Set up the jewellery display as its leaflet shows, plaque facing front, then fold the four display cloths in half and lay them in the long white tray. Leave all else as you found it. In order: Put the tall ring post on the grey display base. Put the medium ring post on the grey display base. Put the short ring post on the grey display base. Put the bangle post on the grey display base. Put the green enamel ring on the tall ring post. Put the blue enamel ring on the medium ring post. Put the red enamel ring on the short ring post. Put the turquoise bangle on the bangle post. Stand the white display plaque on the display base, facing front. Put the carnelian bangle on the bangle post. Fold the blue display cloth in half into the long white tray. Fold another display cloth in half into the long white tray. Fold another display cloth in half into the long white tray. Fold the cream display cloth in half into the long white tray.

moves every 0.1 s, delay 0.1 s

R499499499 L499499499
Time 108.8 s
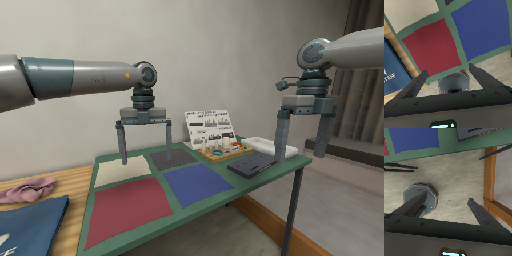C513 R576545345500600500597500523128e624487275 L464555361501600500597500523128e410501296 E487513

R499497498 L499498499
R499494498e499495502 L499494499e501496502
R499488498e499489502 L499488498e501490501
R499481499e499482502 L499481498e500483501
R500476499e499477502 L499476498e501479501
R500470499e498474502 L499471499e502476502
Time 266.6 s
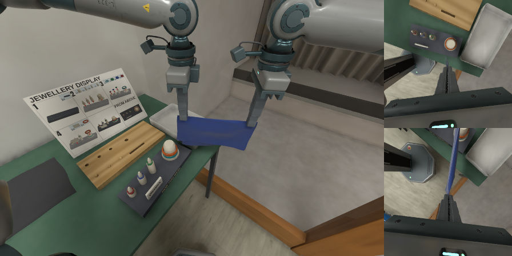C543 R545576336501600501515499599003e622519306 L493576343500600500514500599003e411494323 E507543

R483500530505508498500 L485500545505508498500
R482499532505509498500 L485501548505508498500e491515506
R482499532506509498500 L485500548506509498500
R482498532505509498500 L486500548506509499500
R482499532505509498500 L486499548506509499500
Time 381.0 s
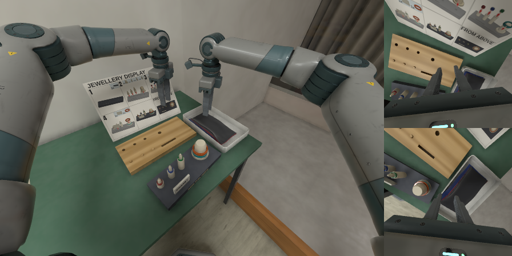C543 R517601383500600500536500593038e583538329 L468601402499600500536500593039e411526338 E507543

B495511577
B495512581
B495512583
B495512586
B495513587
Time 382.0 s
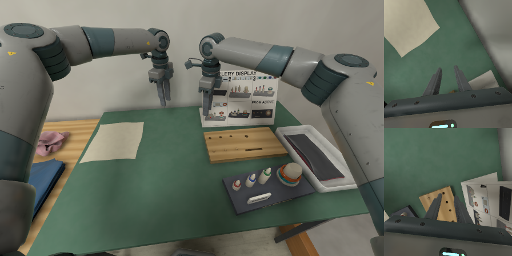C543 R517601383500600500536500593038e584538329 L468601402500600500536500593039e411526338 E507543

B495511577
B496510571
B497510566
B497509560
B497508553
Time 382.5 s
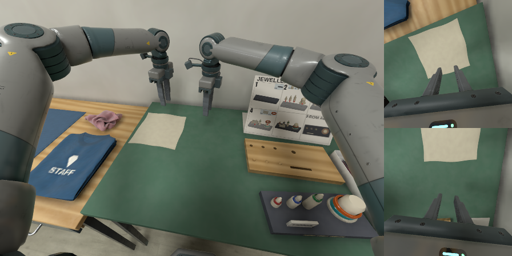C543 R518601383500600500536500593038e581538330 L468601402500600500536500593039e409526336 E507543

B497506545
B498505537
B499504529
B499503520
B499502512
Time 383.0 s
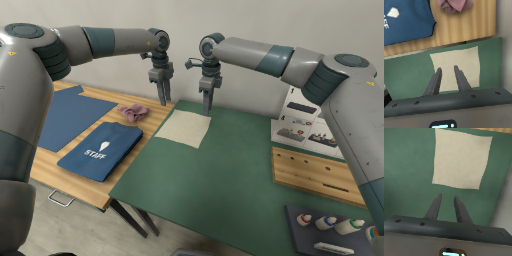C543 R518601383500600500536500593038e583538329 L468600402500600500536500593039e411526338 E507543

hold
hold
hold
hold
hold
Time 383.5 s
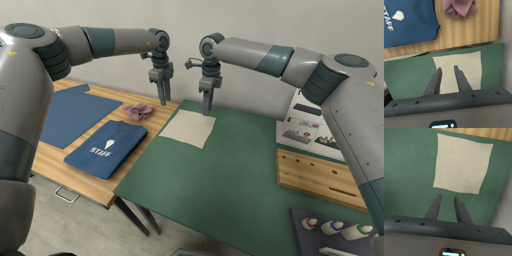C543 R518601383500600500536500593038e584538329 L468601402500600500536500593039e411526338 E507543

hold
R501503500 L501504500
R502509502500500500503 L502510502500500500503
R504520506 L504522506
R505529510 L505531510
R505535512 L506537512
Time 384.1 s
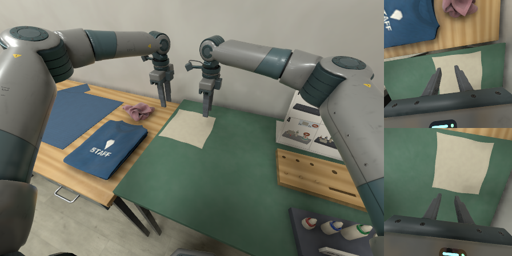C543 R518604384500600500536500593041e583540329 L468604403500600500536500593042e412528339 E507543

R505538512 L506540512
R506538512 L507540512
R506539512e492524503 L506540512
R506538512e490521503 L506539511
R505537512 L506537510
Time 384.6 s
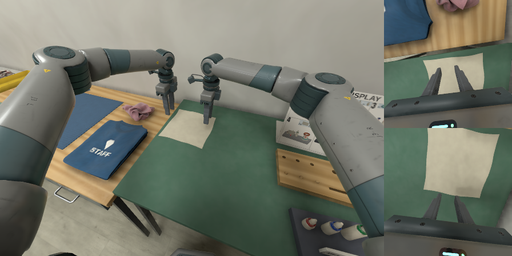C543 R520622390500600500536500593041e581551331 L471623409500600500536501593042e420541343 E507543

R504532509 L504531507
R503526506 L503524505
R502520502 L501520501
R501518500 L501518500
R501517499 L500518499
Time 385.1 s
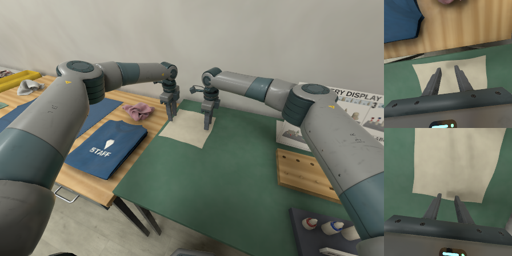C543 R521633394500600500536500593041e579557331 L472634412500600500536500593042e423547344 E507543

R501517499 L500516499
R501515499 L500512499
R500510499 L501507498
R500506499 L501503498
R500503498 L501502498
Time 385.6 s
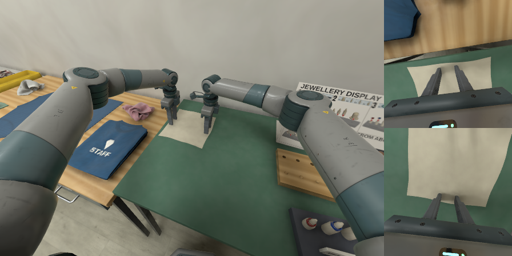C543 R522641394500600500536500593041e578561331 L472641412500600500536500593042e424551345 E507543

R500502498 L500502499
R500502498 L500502499
hold
hold
R501502498500500500493 L500502499500500500493
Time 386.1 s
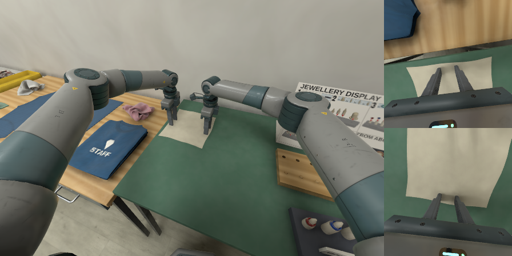C543 R521642394500600500536500593041e578562331 L472642413500600500536500593042e424552345 E507543

hold
R501502499500500500497 L500502499500500500497
R501502499500500500490
L500502499500500500493
R501502499500500500503
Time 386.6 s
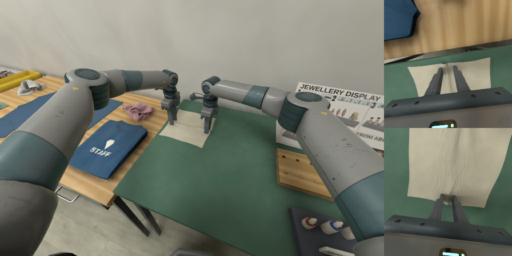C543 R521642394500600500536500593025e578562331 L472642413500600500536500593026e424552345 E507543

hold
hold
R501502499500500500493 L500502499500500500494
hold
hold
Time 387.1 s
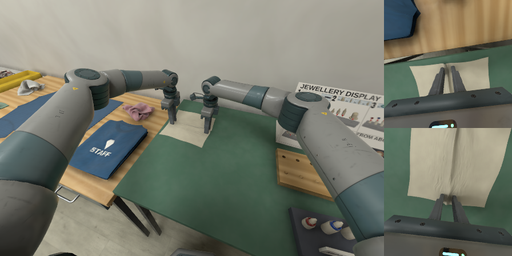C543 R522642394500600500536500593021e578562331 L472642413500600500536500593021e424552345 E507543

hold
R501502499500500500493 L500502499500500500493
hold
R501502499500500500495 L500502499500500500495
hold
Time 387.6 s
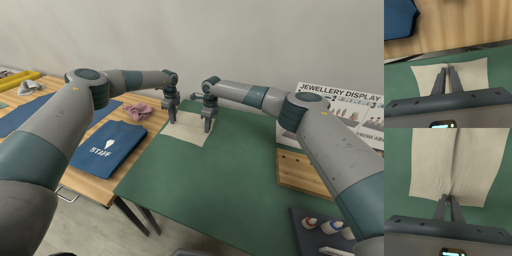C543 R521642394500600500536500593010e578562331 L472642413500600500536500593010e424552345 E507543

R501502499500500500497 L500502499500500500497
hold
R501502499500500500497 L500502499500500500497
hold
hold
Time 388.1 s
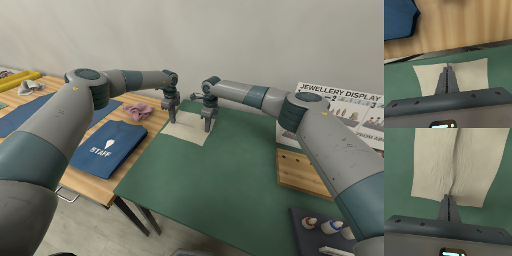C543 R521642394500600500536500593003e578562331 L472642413500600500536500593003e424552345 E507543

hold
L500500500
R501502499500500500504 L500498500500500500510
L500497500
L501496500500500500513
L501496501
L502496502
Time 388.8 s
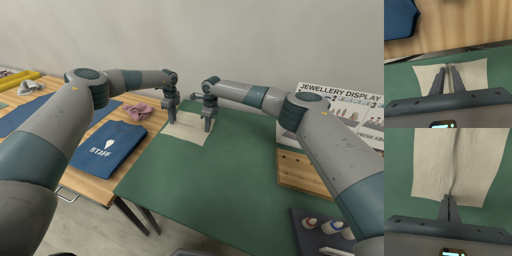C543 R521641394500600500536500593003e578562331 L472641413500600500536500593021e425552345 E507543

L502497503
L502498502
L501500501
L500501500
L500502500
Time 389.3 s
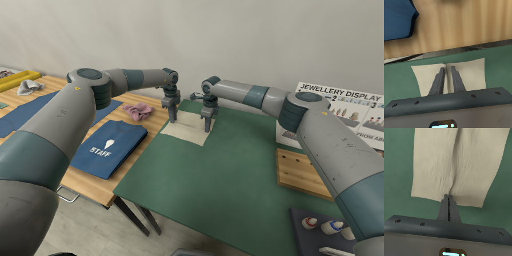C543 R521642394500600500536500593003e578562331 L473641414500600500536500593021e426552345 E507543

L500503499
L501503499
L500503499
hold
hold
hold
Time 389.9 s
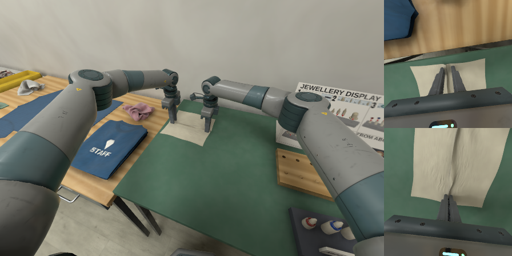C543 R521642394500600500536500593003e578562331 L473642414500600500536500593021e426553346 E507543

L500502499500500500493
hold
hold
hold
L500501499500500500495
hold
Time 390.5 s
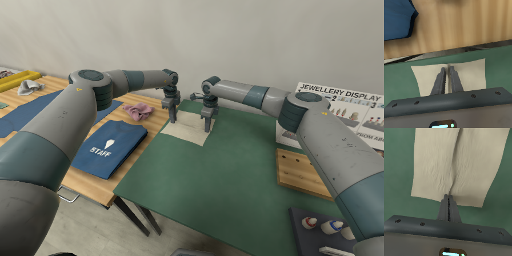C543 R521642394500600500536500593003e578562331 L473642414500600500536500593010e426553346 E507543

hold
hold
L501502499501500500497
hold
L501501499500500500497
hold
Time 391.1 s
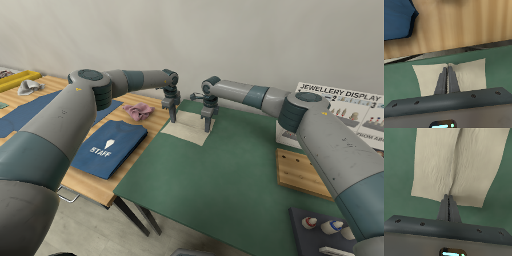C543 R522642394500600500536500593003e578562331 L473642414500600500535500594003e426553346 E507543

hold
hold
hold
L500501500501500500504
hold
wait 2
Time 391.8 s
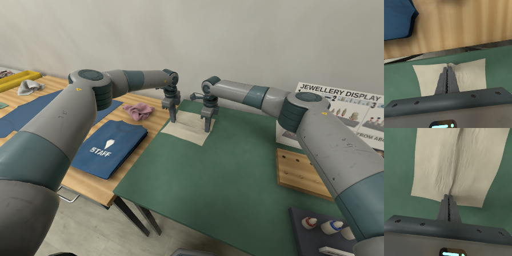C543 R521642394500600500536500593003e578562331 L473642414500600500535500594003e426553346 E507543

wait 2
R501497499 L500496499e505497501
R501491499 L500490499
R501480499 L500479499
R501469499e497482502 L501468498
R500462498 L500462498
R500460498 L501460498
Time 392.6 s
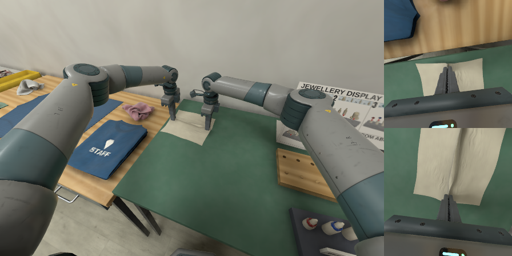C543 R522637394500600500536500593003e579559330 L473637414500600500535500594003e425548345 E507543

R501462498 L500462498
R501462499 L501462499
R501461499 L500462499
R500461499 L500461498
R500461499e493479500 L500461498
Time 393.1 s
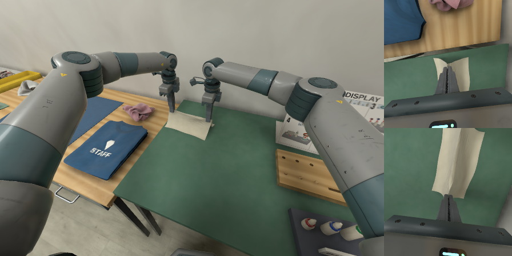C543 R521620394500600500536500593003e580549331 L473620414500600500535500594003e424538344 E507543

R500462498e492478500 L500460498
R500462496 L501462496
R500462493 L500462493
R500464488 L500464488
R499466483 L498465483
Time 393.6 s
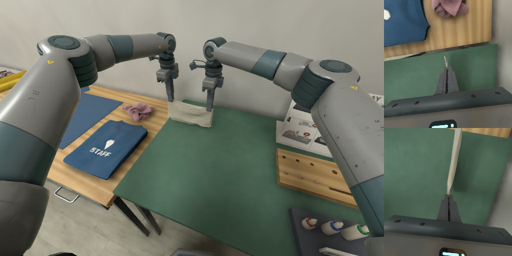C543 R521603393500600500536500593003e580539330 L473603413500600500535500594003e423529342 E507543

R499469477 L498469477
R498472473 L497472473
R498474470 L498474470
R497475470e511485494 L497476469
R497477469e509486495 L497476469
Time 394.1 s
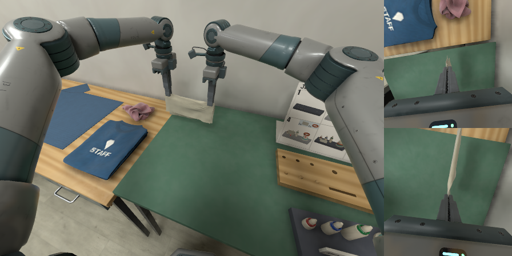C543 R521591384500600501536499593003e585534328 L472591404500600501535499593003e416522338 E507543

R498478470e508486495 L497478470
R498482475e506490496 L498481475499500500500
R499487481 L499487481
R500492489 L500492489
hold
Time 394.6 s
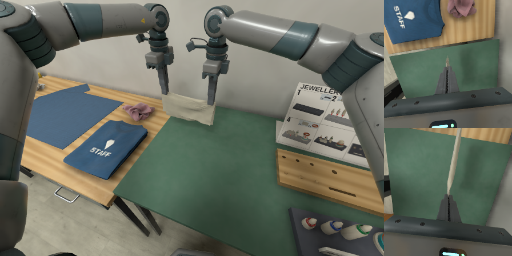C543 R519582373500600501536500593003e589527325 L471582393500600500536500593003e409516334 E507543

L500498498
hold
hold
hold
hold
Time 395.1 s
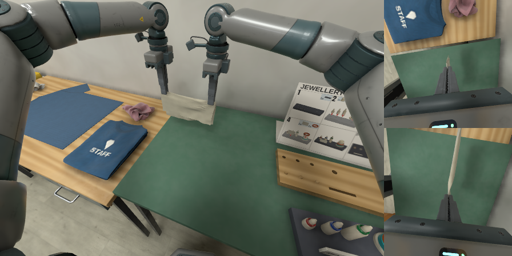C543 R519582372500600500536500593003e590527325 L471582392500600500536500593003e408516334 E507543

R500499499
hold
R499499499
hold
hold
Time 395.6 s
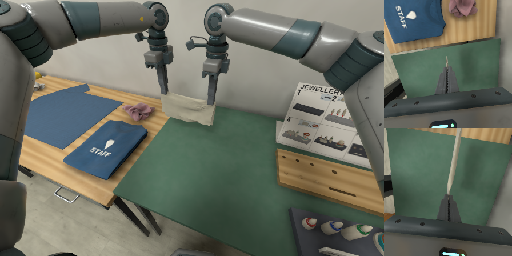C543 R519582372500600500536500593003e589527325 L470582392500600500536500593003e408516334 E507543

hold
hold
hold
hold
hold
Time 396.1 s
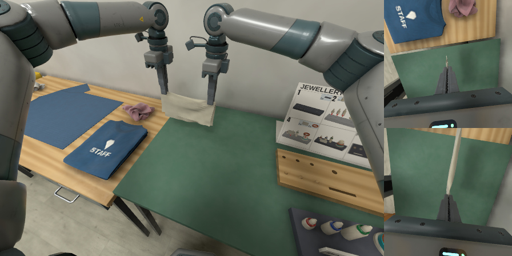C543 R519582372500600500536500593003e589527325 L470582392500600500536500593003e408516334 E507543

hold
hold
hold
hold
hold
